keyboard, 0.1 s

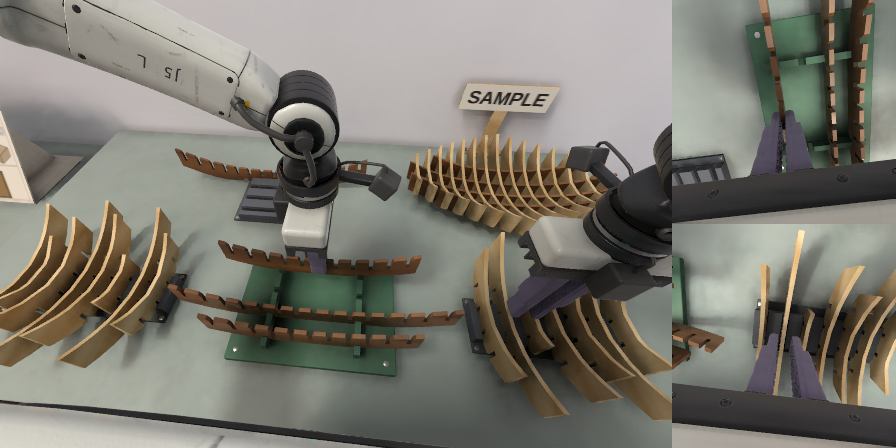R 269 380 155, 0 100 0, 100 0 -9, 17. L -27 396 236, 1 100 0, -9 0 -100, 6. Base. Camera 467, 0 78 63, 100 0 0

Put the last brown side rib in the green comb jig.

L> f7 x5
